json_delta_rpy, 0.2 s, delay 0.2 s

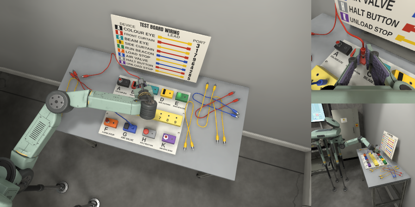R 850 -263 955, 61 50 -62, 63 -77 0, 13. Base. Camera 439 -551 2020, 31 15 -94, 43 -90 -1

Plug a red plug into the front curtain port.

{"arm": {"position": {"x": -0.7, "y": -0.4, "z": -7.0}, "rotation": {"roll": 0.0, "pitch": -0.5, "yaw": 0.0}, "grip": 0.07}}
